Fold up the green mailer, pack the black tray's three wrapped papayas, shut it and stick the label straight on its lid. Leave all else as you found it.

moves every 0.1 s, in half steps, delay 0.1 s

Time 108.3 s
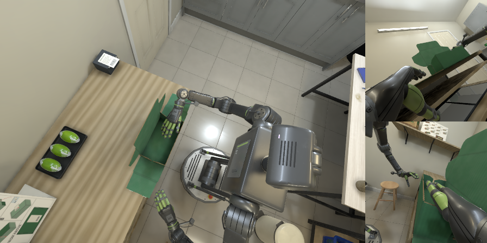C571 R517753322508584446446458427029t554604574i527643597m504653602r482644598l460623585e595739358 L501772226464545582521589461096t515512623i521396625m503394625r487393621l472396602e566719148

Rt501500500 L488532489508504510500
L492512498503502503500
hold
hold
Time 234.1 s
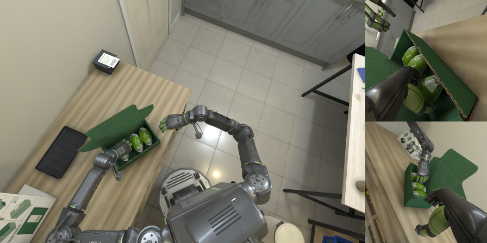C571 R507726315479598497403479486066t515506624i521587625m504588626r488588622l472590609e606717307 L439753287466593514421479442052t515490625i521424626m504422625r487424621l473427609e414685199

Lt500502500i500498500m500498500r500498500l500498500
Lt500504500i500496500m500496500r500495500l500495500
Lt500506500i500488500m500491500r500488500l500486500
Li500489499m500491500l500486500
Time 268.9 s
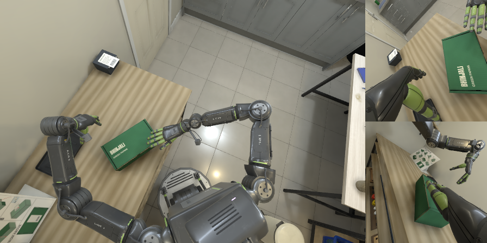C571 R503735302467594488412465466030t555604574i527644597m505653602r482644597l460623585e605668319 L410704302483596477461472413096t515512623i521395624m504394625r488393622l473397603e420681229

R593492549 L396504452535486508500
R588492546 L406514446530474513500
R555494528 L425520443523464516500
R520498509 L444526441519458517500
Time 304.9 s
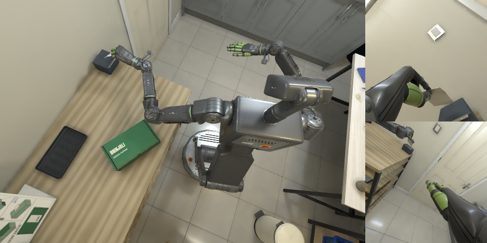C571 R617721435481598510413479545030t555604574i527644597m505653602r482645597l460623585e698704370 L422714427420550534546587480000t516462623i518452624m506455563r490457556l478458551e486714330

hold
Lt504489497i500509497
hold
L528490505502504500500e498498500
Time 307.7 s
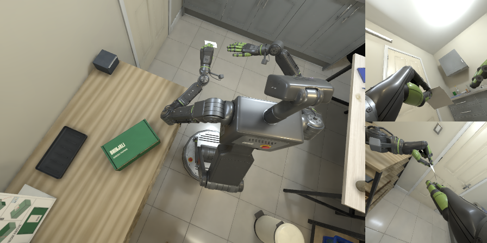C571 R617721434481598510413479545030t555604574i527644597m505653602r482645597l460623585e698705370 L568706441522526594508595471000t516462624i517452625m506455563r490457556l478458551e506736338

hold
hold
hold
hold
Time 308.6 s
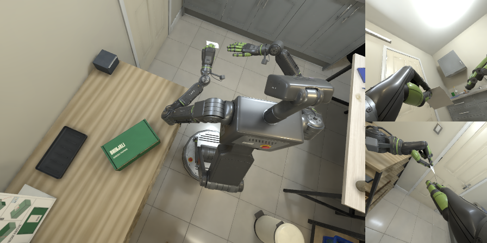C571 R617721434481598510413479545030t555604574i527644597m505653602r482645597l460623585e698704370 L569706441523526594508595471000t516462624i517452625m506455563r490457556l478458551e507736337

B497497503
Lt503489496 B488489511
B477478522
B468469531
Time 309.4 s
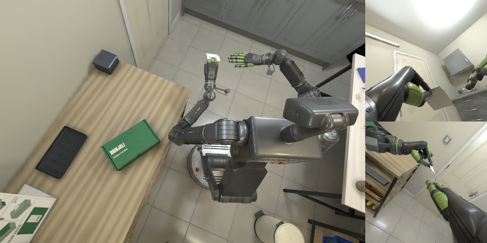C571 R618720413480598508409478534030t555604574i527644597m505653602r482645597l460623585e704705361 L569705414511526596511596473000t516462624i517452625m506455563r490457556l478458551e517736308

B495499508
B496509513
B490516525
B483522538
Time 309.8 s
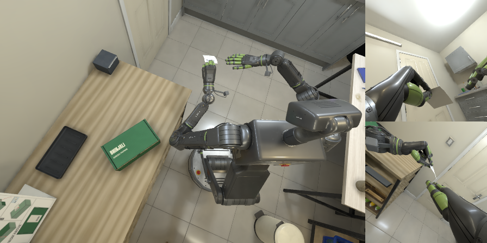C571 R612722413480598506407479531030t555604574i527644597m505653602r482645597l460623585e702704360 L563707412507527596513595473000t516462624i517452625m506455563r490457556l478458551e519736300

B476527549
B471532559
B467536566
B465539572
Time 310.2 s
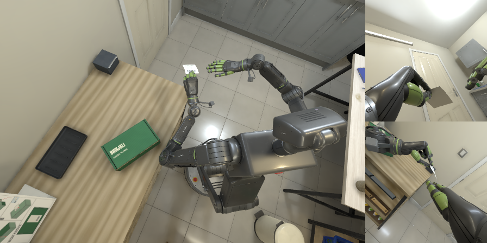C571 R574721394479598503403479513030t555604574i527644597m505653602r482645597l460623585e671705360 L527706384490526596517596476000t516462624i517452625m506455563r490457556l478458551e502736266

L500500502 B464540576
B463541577
B464540574
B465539571
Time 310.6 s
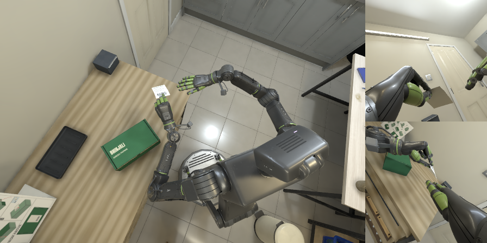C571 R532721364479598498403479491030t555604574i527644597m505653602r482645597l460623585e635704353 L488706343469526591522595480000t516462624i517452625m506455563r490457556l478458551e492736223

R506498499500500500500 B468535566
B473531558
B478526549
B483521537
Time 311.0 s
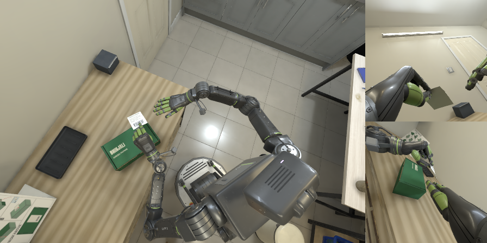C571 R508721336480598495405480475030t555604574i527644597m505653602r482645597l460623585e613704344 L468706309454526585525596484000t516462624i517452625m506455563r490457556l478458551e490736195

B488514525
B494507512
hold
hold
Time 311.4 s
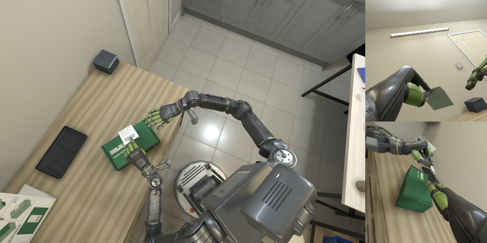C571 R500721325480598494407479469030t555604574i527644597m505653602r482645597l460623585e602704337 L461706295449526582526596486000t516462624i517452625m506455563r490457556l478458551e491736179

hold
hold
hold
hold
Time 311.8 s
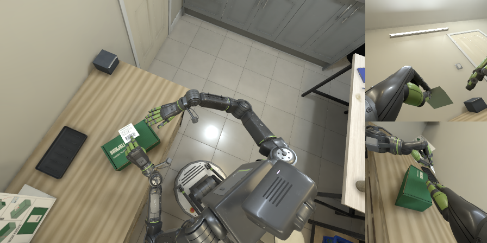C571 R500721325480598493407479469030t555604574i527644597m505653602r482645597l460623585e602704338 L461706296449526582526595486000t516462624i517452625m506455563r490457556l478458551e492736179

hold
hold
R474474512503510488500 L504514499
R446452520506520475500 L503528495
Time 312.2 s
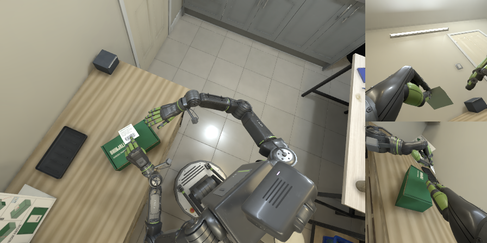C571 R499721326481598494407480470030t555604574i527644597m505653602r482644597l460623585e602704337 L461706296449526582526596486000t516462624i517452625m506455563r490457556l478458551e491736179

R433442521508522469500 L500536492
R440448518508522469500 L500536492
R457458516508518477500 L503536495
R474470512505512487500 L505532495
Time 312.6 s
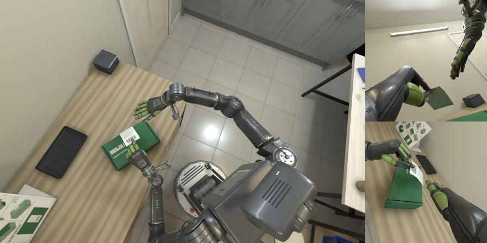C571 R485709331505600500401505487030t555604574i527644597m505653602r482645597l460623585e578684332 L461716294449526582526595486000t516462624i517452625m506455563r490457556l478458551e498739176

R490484508 L507518498
Le496498499
L502498500
Lt502489496i502508497
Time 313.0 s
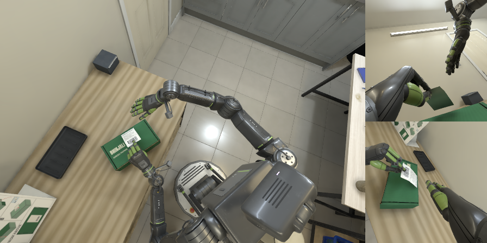C571 R484708332507600501401507489030t555604574i527644597m505653602r482645597l460623585e575681330 L462718294449526582526595486000t516462624i517452625m506455563r490457556l478458551e499740176

hold
R502496499
hold
L504496499
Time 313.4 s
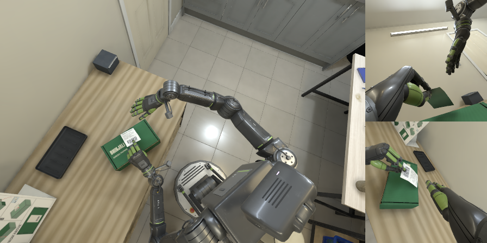C571 R484707332507600501401507489030t555604574i527644597m505653602r482645597l460623585e575681330 L461718294449526582526595486000t516462623i519452625m506455563r490457556l478458551e498739176

hold
hold
hold
R513520479492496508500 L502502500501496494500
R524542459486494517500 L502508500503492488500
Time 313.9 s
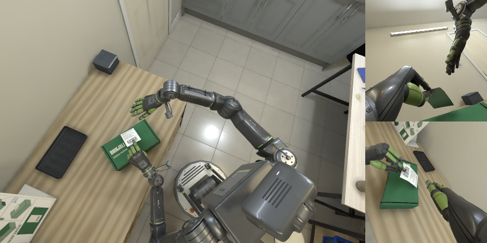C571 R484709330504600499401504488030t555604574i527644597m505653602r482645597l460623585e577684331 L461718294448527581528595487000t516462623i519452625m506455563r490457556l478458551e499740176

R530552454483494519500 L505512503503492486500
R523548456483492519500 L505512503503492486500
R513546456486492517500 L502514500
R506542458488492514500 L500516498
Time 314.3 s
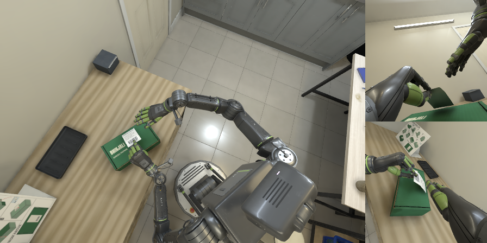C571 R488720320491599487402489483030t555604574i527644597m505653602r482645597l460623585e587700333 L462722294447530579537592490000t516462623i519452625m506455563r490457556l478458551e503743179

R499540461489494510500 L506518493
R496538466492494508500 L511520488
R491536469494496507500e501524488 L511522488
R486534474497498505500 L511522490
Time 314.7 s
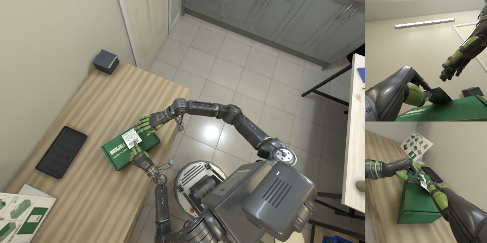C571 R486729312485597481404481479030t555604574i527644597m505653602r482645597l460623585e589707331 L463726292447530579537592490000t516462623i519452625m506455563r490457556l478458551e505743176

R477530476499498504500 L510524492
R471530476 L508522494
R472526481504498501500 L505514495
R479526487506498501500
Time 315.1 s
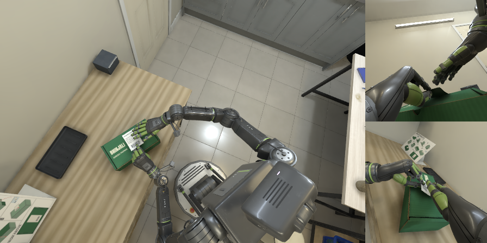C571 R481735308484597481404480478030t555604574i527644597m505653602r482645597l460623585e585709327 L464731291447530579537592490000t516462623i519452625m506455563r490457556l478458551e506743175

R488528497507498504500 Lt503489496i500509496
R499530504505498503500
R504528507503498503500
R505522505504498501500 L502496500
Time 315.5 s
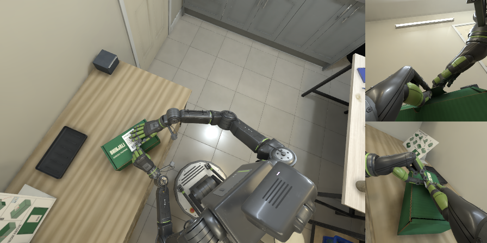C571 R478742308483597484405480476030t555604574i527644597m505653602r482645597l460623585e583711325 L464731291447530579537592490000t516462623i517451625m506455563r490457556l478458551e506743175

R503520503
R502518500502500500500i500501499
R502520500502500500500m500500501r500501500
R503520503i500500499m500500501r500501500
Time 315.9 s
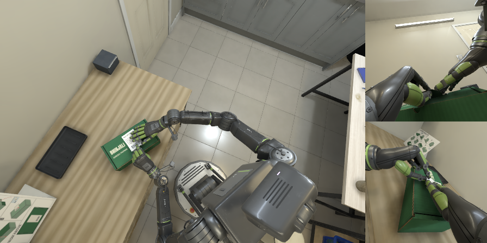C571 R478745308481597486406478475032t557604574i527646594m505654600r482645596l460623585e584713324 L464731291447530579537592490000t515462623i517452625m506455563r490457556l478458551e506743175

R503516503i500499501m499498502r500499502
Rt498500501i500498502m499498503 Li501508497
Rt497500502i500496504m499497504r500497504
Ri500496505m499496505
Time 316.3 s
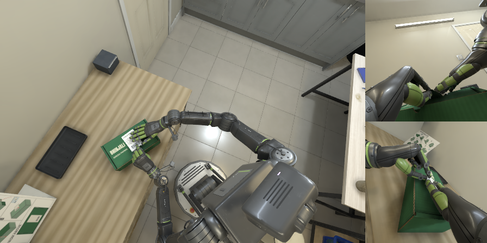C571 R478746308479597486406476475033t557604573i527647592m505656600r483647595l460623585e584715323 L464731291447530579537592490000t515462623i517452625m506455563r490457556l478458551e506743175

Rr500496504
R506506501i499494507r500495505
R506502501t496501502i499495506m499496504r500496504
Ri499495506r500497503
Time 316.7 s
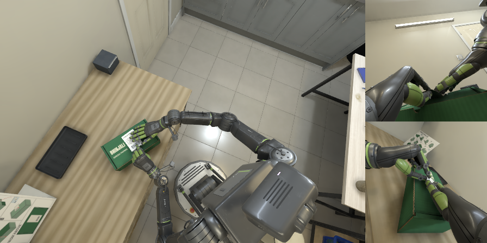C571 R478745308480597486406476474031t557603574i527645595m504654602r483645597l460623585e584714323 L464731291447530579537592490000t516462623i517452625m506455563r490457556l478458551e506743175

Ri500495505
Rt496501501i500495505 L500496498500502500500
Rt498500501r500498502 L499496498500506500500
Ri500495506m500498503 L497496495500506500500
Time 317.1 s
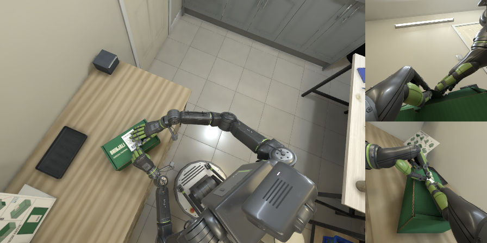C571 R478745308480597486406477474030t556604574i526643596m504653602r482644598l460623585e584714323 L464731291448530580537592490000t516463623i517452625m506455563r490457556l478458551e506743175

Ri500495506 L497496495500506500500
Rt496501501m501498503 L497496495500506500500
Ri500496504 L497496495500506500500
Rm501496503r500498502
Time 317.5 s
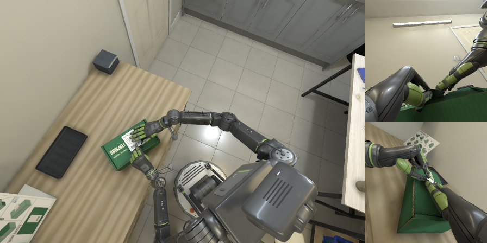C571 R478745308480597486406477475029t556604574i527642598m504653602r483644598l460623585e584714323 L463732290452530582537592487000t516463624i517452625m506455563r490457556l478458551e503741173

Ri500497503m501495504
R507508504m501497502r499498503
Ri500498503m500498502r499499502
Rm500499501
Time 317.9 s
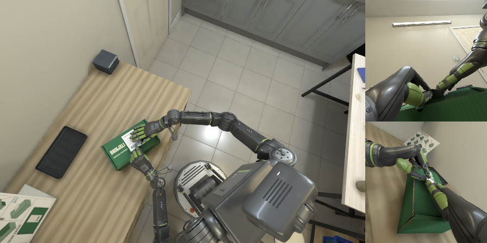C571 R478745308480597486406477474028t556604574i527642598m504653602r482644598l460623585e584714324 L463732290453530583537592487000t517463624i517452625m506455563r490457556l478458551e503740172

Rt497500502i500498502m500499502 L499494496501502502500
Ri500498502r500499501
Rm500498503 L499496496500502500500
Rt497500502m500498502
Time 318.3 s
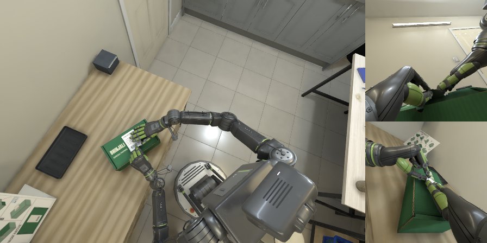C571 R478745308480597486406477474030t556604574i527643597m504653602r482645598l460623585e584714324 L463731290453530583536592487000t517463624i517452624m506455563r490457556l478458551e502739172

R505512503t498500502
R505514503t496500501r499499501 L500496498
R505516503t495501501 Lt500487495i501507497
R505518503
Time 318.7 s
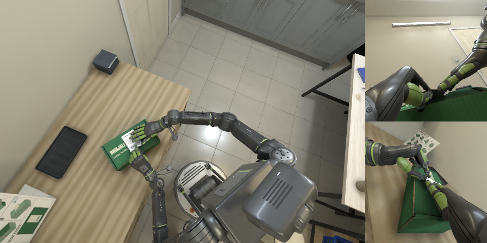C571 R478745308480597486406477474031t557603574i527644597m504654601r483645597l460623585e584714323 L462731290454530583536592487000t517463624i517452624m506455563r490457556l478458551e501739171

Rt489503502i500497503r499498502
R507516504t494501502
Rt495500502m500497504
Rt494500502
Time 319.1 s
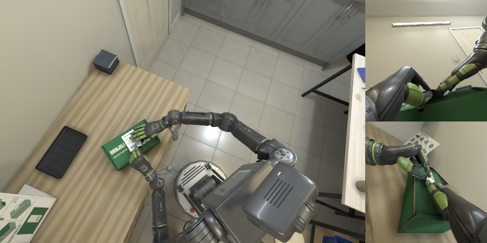C571 R478746308479597486407476474031t557603574i526644595m504654601r482646596l460623585e584715323 L462732290454530583536592487000t516463623i517452624m506455563r490457556l478458551e501739171

Ri500496505m500496505 Lt501491497i501505498
Rt496500501i500495505m500496504r500497503 Lt500497499i500502499
Rt495501502 Lt500501500i500499500
Rr500497504 Lt500503500i500497500
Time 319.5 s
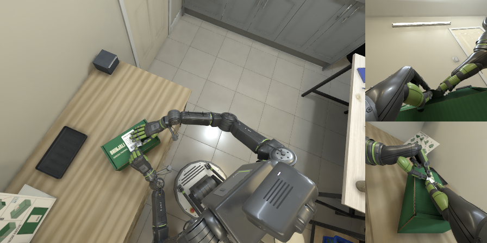C571 R478746308479597486407475474032t558602574i527644596m504654601r482645596l460623585e584715323 L462731290454530583536592487000t517465624i517452624m506455563r490457556l478458551e501739171

Ri500495506m500496505 Lt500504500i499494500
Ri501496505 Lt499507500i498487501m500501505r500500503l501502503
Rt493502501i500495506m500495505 Lt499507500i498488501m500501504r500501504l500501503
Rt493502501i500496505r499497503 Lt499506500m500502505r500502507l501502505
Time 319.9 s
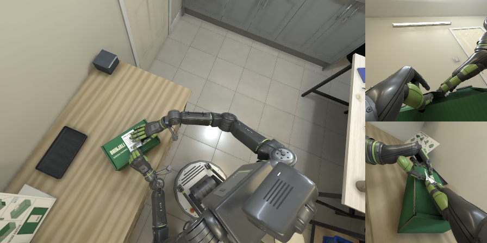C571 R478746308479597486407475474031t557603575i527643597m505654601r483646597l460623585e584715323 L462731289454530583536592487006t516471624i516443625m506456566r490457558l478459553e501739171

Rt492503500i500496504m500495505r499496504 Lt499505500i499496500m500500505l500501503
Rt492503500r499497503 Li500498500m500500505r500500503
Rt492503500i500497503m500495506r499496504 Lm500499505r500500502l500500502
Rt492503500 Lt500504501m500500502r500500502
